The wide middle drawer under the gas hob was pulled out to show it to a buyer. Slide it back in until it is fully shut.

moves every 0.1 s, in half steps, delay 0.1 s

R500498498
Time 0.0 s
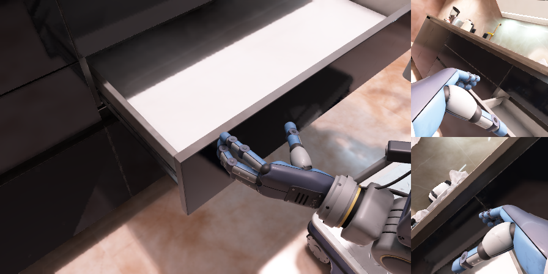C550 R626564478402499479479509597080t513490603i518589604m503590605r489590602e684485463 L517589325466504594593514533081t513510603i518411604m503411605r489410602e556513290

L506506502494500501500
R502498500 L513514507486498501500
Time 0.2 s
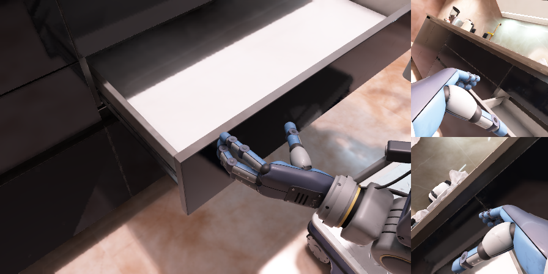C550 R626564478402499479479509597080t513490603i518589604m503590605r489590602e684485463 L517589325466504594593514533081t513510603i518411604m503411605r489410602e556513290

R502498500 L521524514476498502500
L527534518468498503500
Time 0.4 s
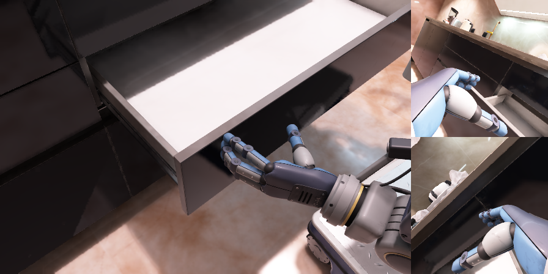C550 R626564478402499479479509597080t513490603i518589604m503590605r489590602e684485463 L519591327465511593593517533081t513510603i518411604m503411605r489410602e556513290

L530540521464496503500
L532540521464496503500
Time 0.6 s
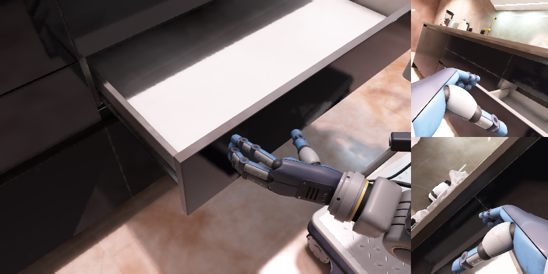C550 R626564478402499479479509597080t513490603i518589604m503590605r489590602e685485463 L522596329464522590592523531081t513510603i518411604m503411605r489410602e555514290

L532540523464498503500
L530540525463498505500
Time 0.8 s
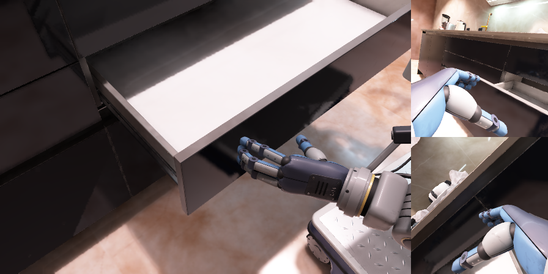C550 R626564478402499479479509597080t513490603i518589604m503590605r489590602e684485463 L525600330462531587592527530081t513510603i518411604m503411605r489410602e554515291

L526540528465498505500
L524538530470498503500
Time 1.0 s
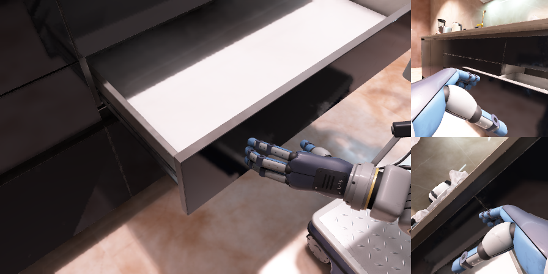C550 R626564478402499479479509597080t513490603i518589604m503590605r489590602e684485463 L528606334460545580591534526081t513510603i518411604m503411605r489410602e553518292

L518530528474500504500
L512524521480500504500
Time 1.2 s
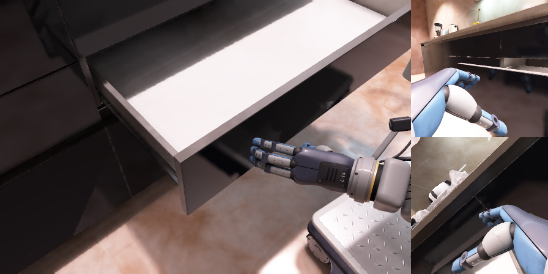C550 R626564478402499479479509597080t513490603i518589604m503590605r489590602e685485463 L531610337459553574590537523081t513510603i518411604m503411605r489410602e551521292

L507514513488500503500
L503504506
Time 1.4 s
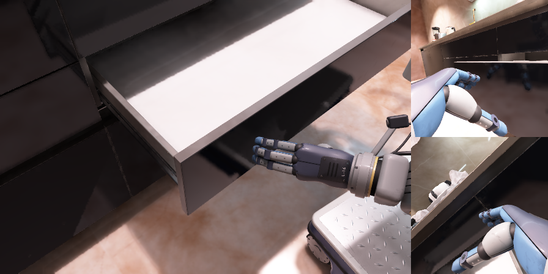C550 R626564478402499479479509597080t513490603i518589604m503590605r489590602e685485463 L532613339458557571589540520081t513510603i518411604m503411605r489410602e549523293

L500498500498500500500
hold
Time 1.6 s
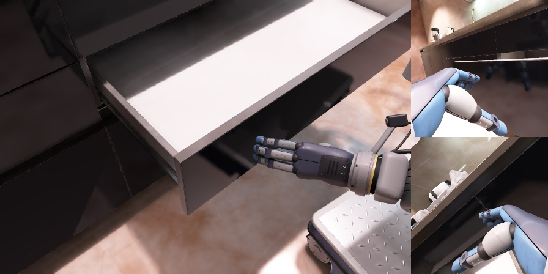C550 R626564478402499479479509597080t513490603i518589604m503590605r489590602e685485463 L532613339458558570589541519081t513510603i518411604m503411605r489410602e549524294

hold
hold
